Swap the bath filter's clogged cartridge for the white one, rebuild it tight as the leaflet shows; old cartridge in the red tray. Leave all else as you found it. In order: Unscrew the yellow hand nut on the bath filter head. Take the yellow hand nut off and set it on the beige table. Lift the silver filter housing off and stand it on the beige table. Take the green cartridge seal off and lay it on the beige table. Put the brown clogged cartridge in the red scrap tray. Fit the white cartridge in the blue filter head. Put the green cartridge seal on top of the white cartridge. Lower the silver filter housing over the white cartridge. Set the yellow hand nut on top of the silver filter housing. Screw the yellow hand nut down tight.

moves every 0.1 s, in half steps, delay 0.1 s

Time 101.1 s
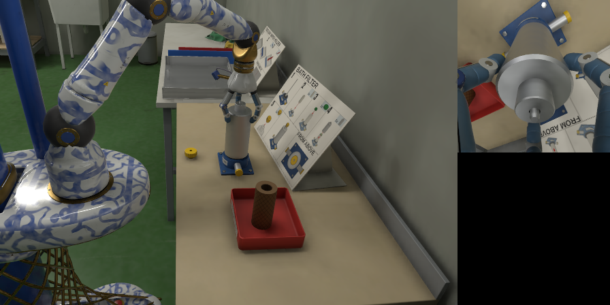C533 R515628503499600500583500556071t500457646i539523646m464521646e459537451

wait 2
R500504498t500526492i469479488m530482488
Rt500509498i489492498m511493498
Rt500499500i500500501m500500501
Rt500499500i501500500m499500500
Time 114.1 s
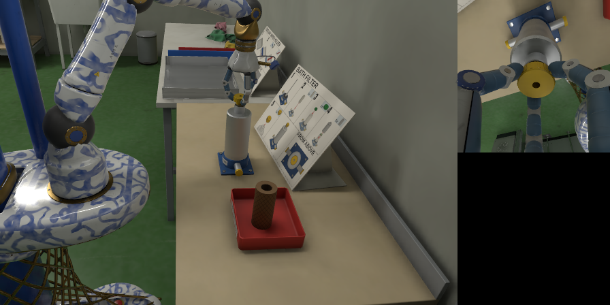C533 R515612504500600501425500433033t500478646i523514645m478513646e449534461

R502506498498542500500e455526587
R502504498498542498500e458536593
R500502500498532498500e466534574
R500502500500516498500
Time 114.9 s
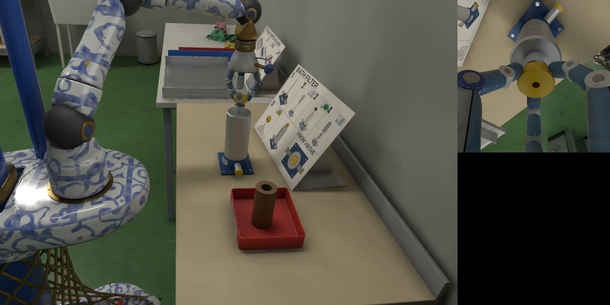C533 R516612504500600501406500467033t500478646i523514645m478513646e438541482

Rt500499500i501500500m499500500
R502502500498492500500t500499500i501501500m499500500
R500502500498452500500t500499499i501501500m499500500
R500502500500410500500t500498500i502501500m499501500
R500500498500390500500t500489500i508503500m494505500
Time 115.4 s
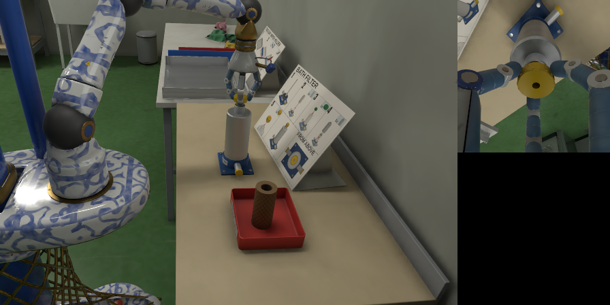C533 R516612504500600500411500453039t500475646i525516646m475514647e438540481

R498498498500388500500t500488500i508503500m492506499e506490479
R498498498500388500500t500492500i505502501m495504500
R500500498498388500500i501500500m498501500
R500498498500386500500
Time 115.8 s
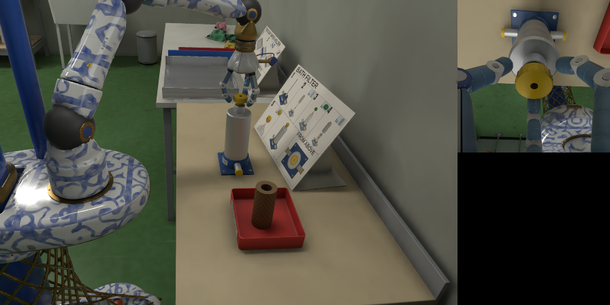C533 R515612503500600500475500403057t500464646i532519646m468519646e440538476

R498500500500386500500i499500500
R498498500500388500500
R500500500500388500500
R500500498500386500500
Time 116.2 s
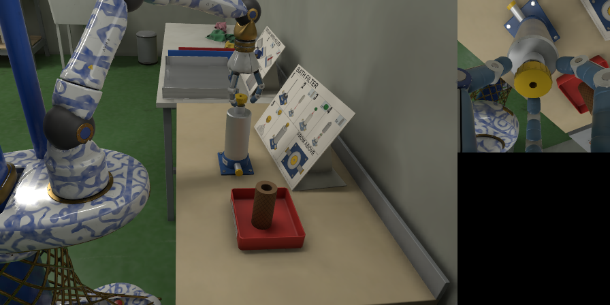C533 R515612503500600500557500418057t500464646i531519646m468519647e442536471

R500498498500386500500
R500498500500388500500
R500500500498388500500e507498491
R500500498498388500500
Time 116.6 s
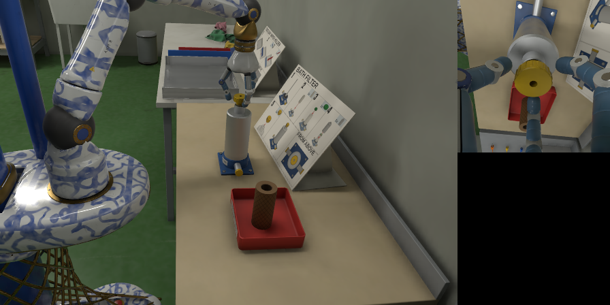C533 R515612503500600501599500489057t500464646i531519646m468519647e444534466

R500500500500388500500
R502500500500386500500
R500500500498386500500
R500498500498386500500
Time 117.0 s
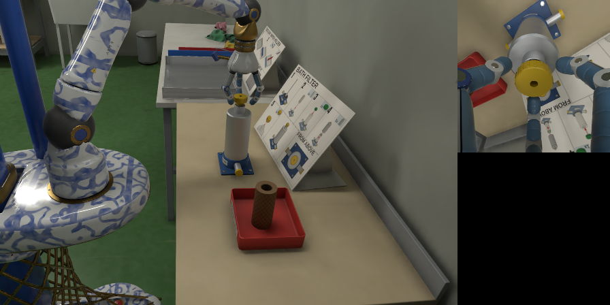C533 R515612503500600501574499567057t500464646i531519646m468519647e446534464

R500498498500388500500
R500500500500388500500
R500500500500388500500
R500498500500386500500e505500491
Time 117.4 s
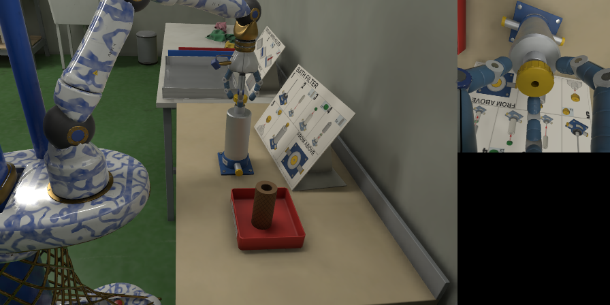C533 R515612503500600501498499600057t500464646i531519646m468519647e448533460

R500498500500386500500
R498500500498388500500
R500500498498388498500
R500498500500388498500
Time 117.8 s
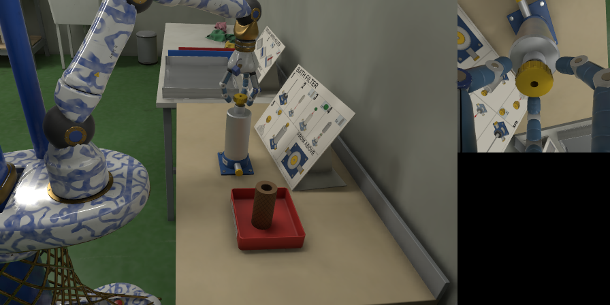C533 R515612503500600500423500564057t500464646i531519646m468519647e450534458

R500498500500388500500
R500500498500386500500
R500500500500392500500
R500500500500418500500
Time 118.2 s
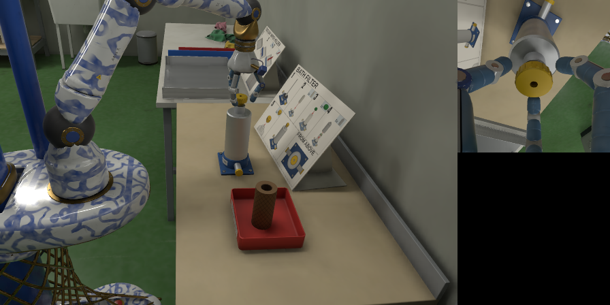C533 R515612503500600500401500484057t500464646i531519646m468519647e452534455

R500502500500444500500e525506471
R500502500500456500500e548516442
R500500498500458502500e565528429
R500498500500460502500e571540428
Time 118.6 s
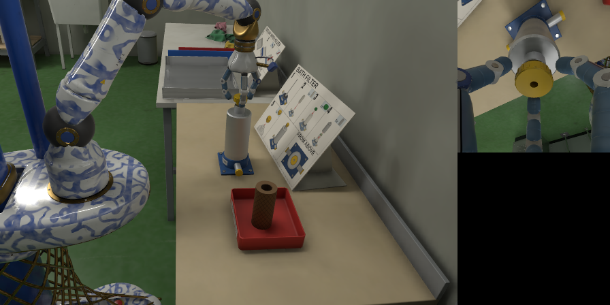C533 R515612503500600500421500439057t500464646i531519646m468519647e457535448

R500496502502470500500e554536446
hold
hold
hold
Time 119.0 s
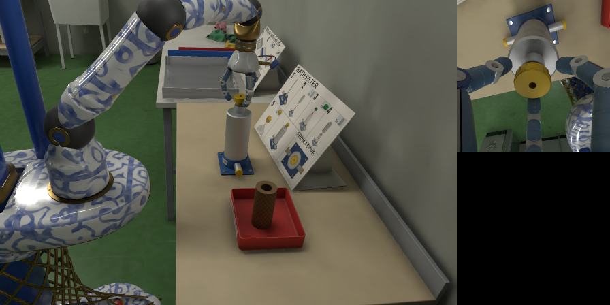C533 R515611503500600500436500423057t500464646i531519646m468519647e468542437

hold
hold
Rt500503500i498498500m503498500
Rt500505500i496497500m504497500
Rm504497500
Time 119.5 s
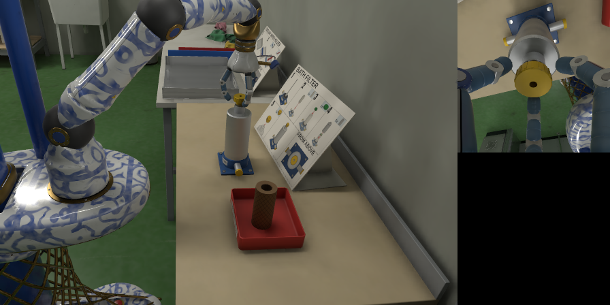C533 R515612503500600500436500423056t500464646i531518646m469518647e468542437

Rt500505500i496498500m504498500
Rt500505500i496498500m504498500
Rt500505500i496498500m504498500
Rt500505500i496498500m504498500
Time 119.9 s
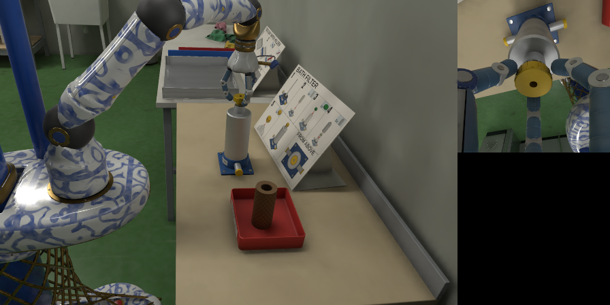C533 R515612503500600500436500423044t500471646i526515646m474515646e468542437

Rt500499500i496498500m504498500
Rt500499500i496497500m501499500
Rt500508498i492495497m509495497
Rt500521491i477487487m523487487
Rt500529486i468481478m533481478
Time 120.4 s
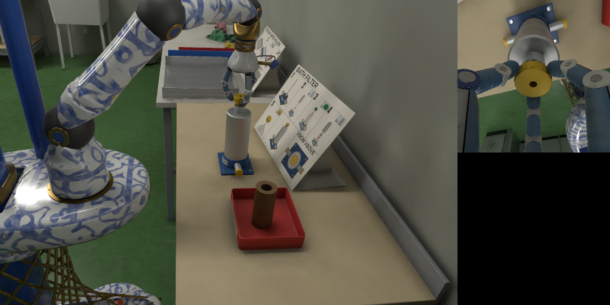C533 R515611503500600500436500423036t500474647i522513647m477513647e468542437

R500500500500510500500
R500498500500550500500t500527486i468481478m533481478
R500498500500592500500i467481477
R500498498500612500500t500529484i465480475m534479475
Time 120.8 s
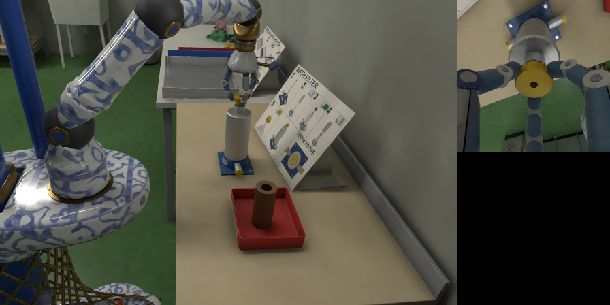C533 R515612503500600500419500442034t500476646i522512646m478513646e467541438

R500498500500614500500t500530483i464480474m535478474
R500498500500612500500
R500498500500614500500
R500498500500614502500
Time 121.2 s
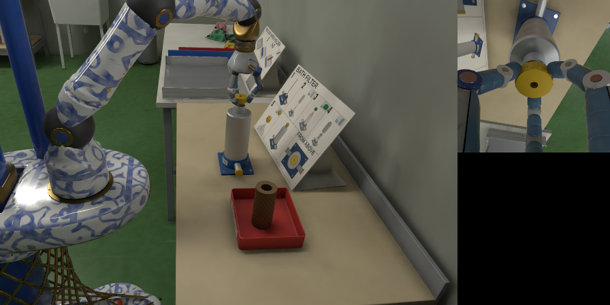C533 R515612503500600500403500523034t500476646i521513646m478513646e463538442

R500498500500614502500
R500498500500614500500
R500498500500612500500
R500498500500612500500
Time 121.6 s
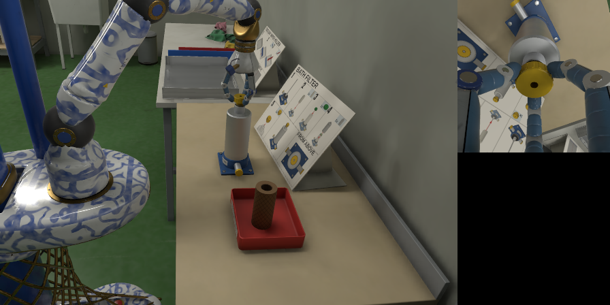C533 R515612503500600500454500589034t500476646i522513646m478513646e459536446

R500498500500612500500
R502498500500614500500
R502498500500614500500
R502498500500614500500
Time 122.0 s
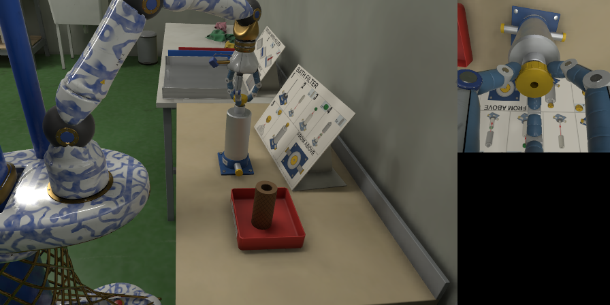C533 R515612503500600500536500593034t500476646i522512646m479513646e456535449

R502498500502614500500
R502498500502614500500
R502498500500612500500
R502498500500612500500
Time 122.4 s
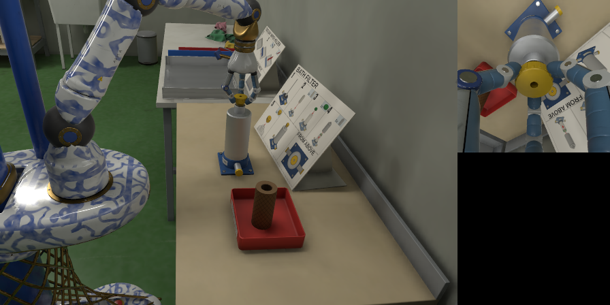C533 R515612503500600501594500534034t500476646i522512646m479513646e453534453

R502498498500614500500i463481473e493498507
R502498498500614500500
R502498498500612500500
R502498498500612500500
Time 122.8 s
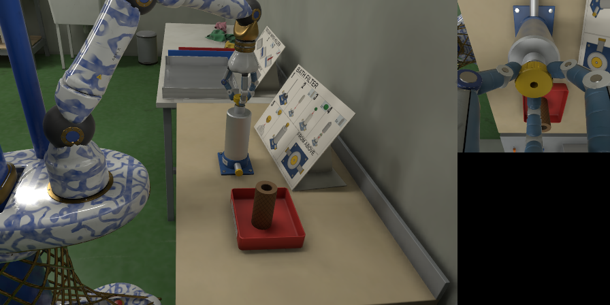C533 R515612503499600500587501452033t500476646i521513646m478513646e452534455

R502498498500614500500
R502498498500614498500
R502498498500614498500
R500498498500614500500
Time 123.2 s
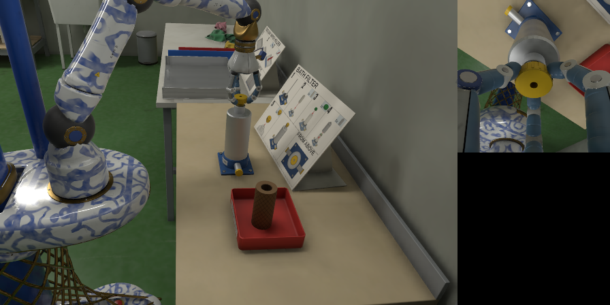C533 R515612503500600500521500402033t500476646i521513646m478513646e450533458

R500498498500612500500
R500498498500614500500
R500496498500606500500
R500496498500580500500
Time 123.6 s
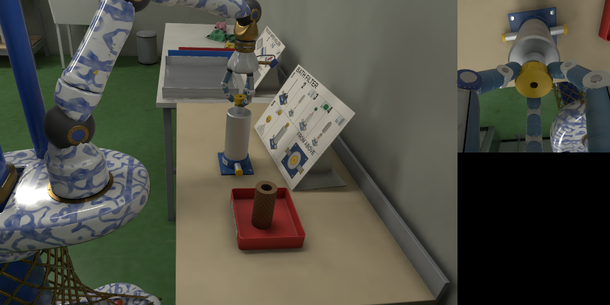C533 R515612503500600500440500420033t500476646i521513646m478513646e448534461

R500498498500554500500e481504530
R500500498500544500500e465514562
R500498498498540500500i465480474m536480474e457524581
R498498498498540498500e457536589
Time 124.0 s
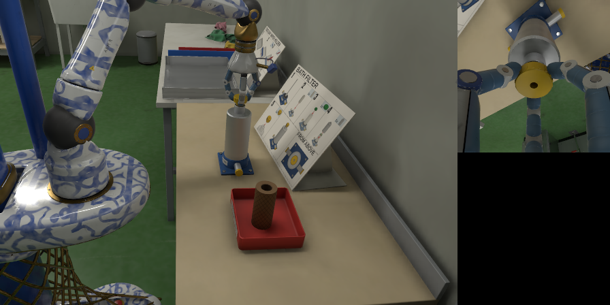C533 R515612503499600501412500452033t500476646i521513646m478513646e444535469

R500496498500530498500e467532568
R500494498
R500496498
hold
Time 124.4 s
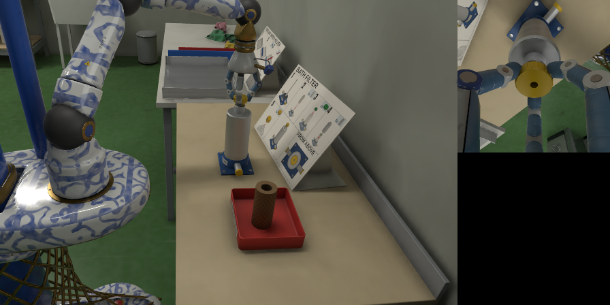C533 R515612503500600501406500467033t500476646i521513646m478514646e437541482

hold
hold
R498494498
R498492498i464481474
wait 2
Rt500522490i472486484m527484484
Rt500507498i491496497m509495497
Rt500499500i501500500m499500500
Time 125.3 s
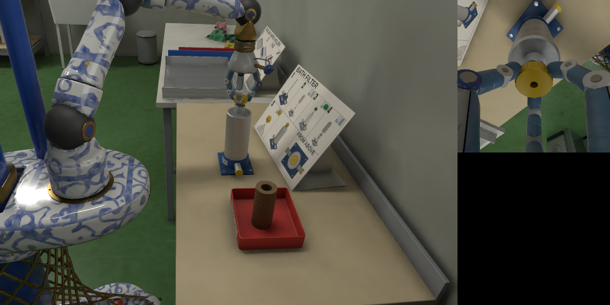C533 R515612503500600501406500467034t500475646i521513646m478513646e437540482

R498494498500494500500m499501500
R500496498498454500500t500499499i501501499m499501499
R500498498498410500500t500499499i501501499m499501499
R500500500500390500500t500495500i506503500m496503500
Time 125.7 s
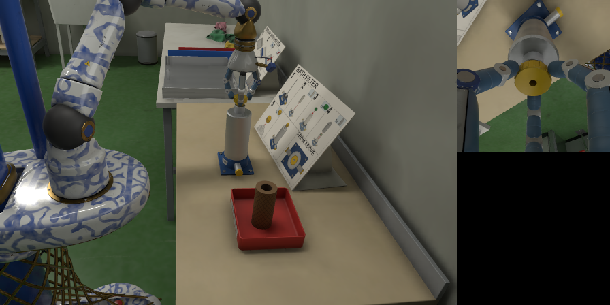C533 R515612503500600500416500445040t500472646i523514646m475515646e438540481

R498500500500388500500t500491500i508504500m493504500
R500498500500386500500
R500498500500386500500t500496500i504502500e506492481
R500500498500386500500m499500500
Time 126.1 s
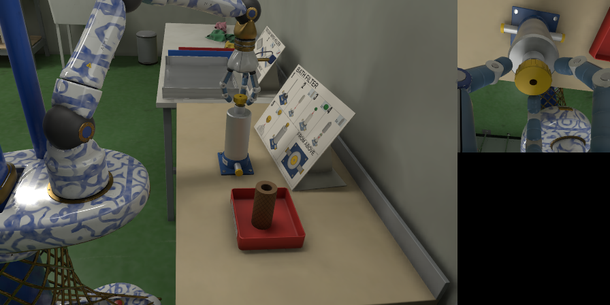C533 R515611503500600500486500401056t500464646i531518646m469518646e440537475

R500500500500388500500
R502500498500388500500
R502500500500388500500
R500498500500388500500
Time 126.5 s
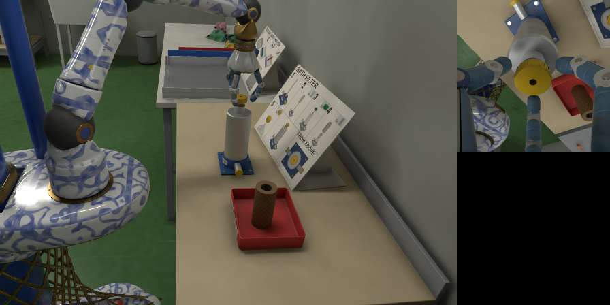C533 R515612503500600500565501424057t500463646i531518646m469518646e442535471

R500500500500386500500
R500500498498386500500
R500500498498388500500
R500498500500388500500e505496489
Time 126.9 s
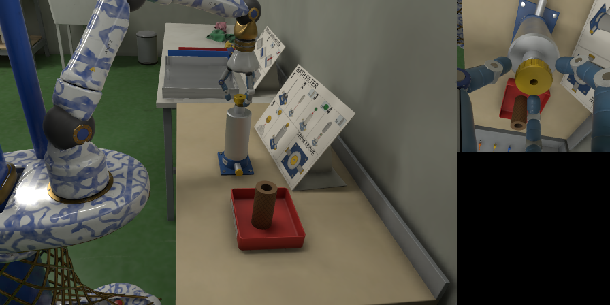C533 R515612503500600500600500499057t500463646i531518646m469518646e444534467

R500500500500386500500
R500500500500388500500
R500500500500388500500
R500500500500388500500
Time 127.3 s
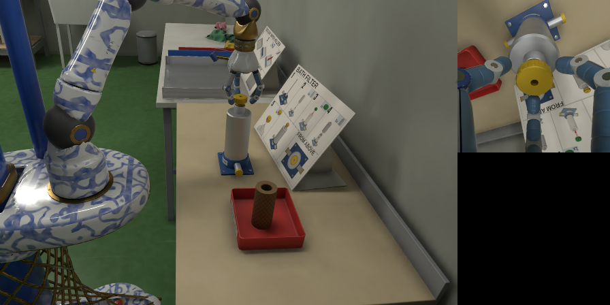C533 R515611503500600501566500575057t500463646i531518646m469518646e445534464

R500500500498388500500
R500498500498386500500
R500498500500386500500
R500500500500388500500
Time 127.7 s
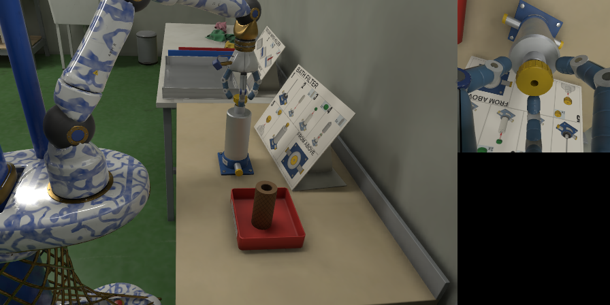C533 R515611503500600500487500599057t500463646i531518646m469518646e448533461

R500500498500388500500
R500500500500386500500e503500492
R500500500500386500500
R498500500500388498500
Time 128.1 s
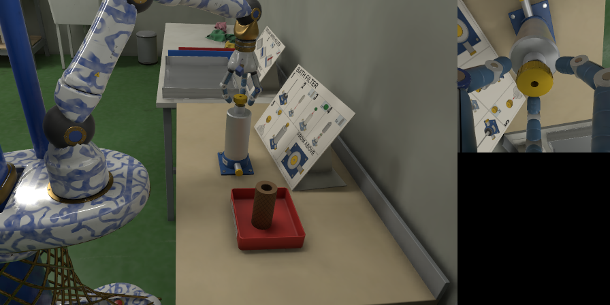C533 R515612503500600500417499555057t500463646i531518646m469518646e450533458

R500498498500388498500
R500498500500388500500
R500500500500392500500
R500502500500416500500
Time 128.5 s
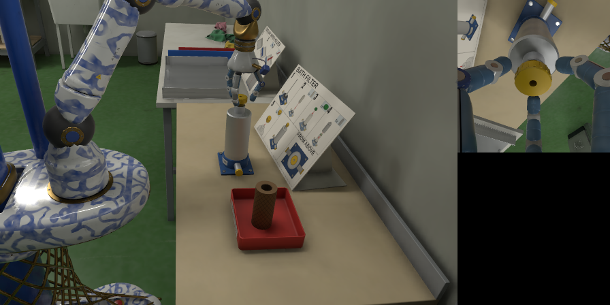C533 R515611503500600500403500475057t500463646i531518646m469518646e451533455

R498502500500442500500e527506467
R500502500500456500500e550516440
R502500498500460500500e565528429
R500498500500460500500e571542428
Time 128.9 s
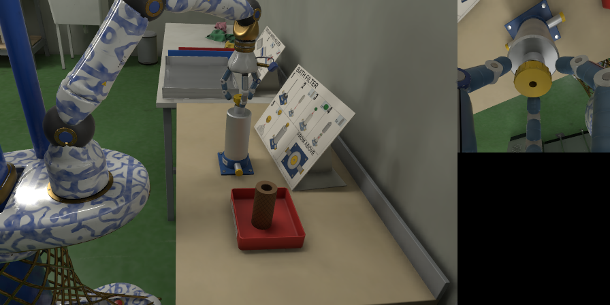C533 R515612503500600500424500435057t500463646i531518646m469518646e457535448

R500496502502470500500e555536448
hold
hold
hold
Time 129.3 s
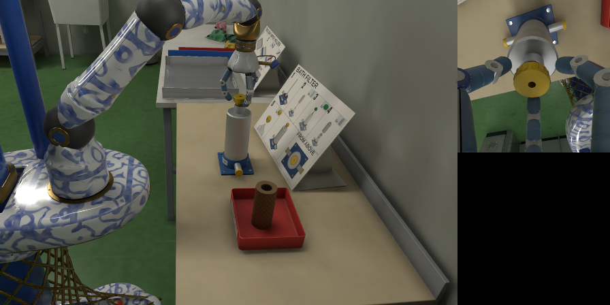C533 R515611503500600500436500423057t500463646i531518646m469518646e468541437

hold
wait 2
R498502502
hold
hold
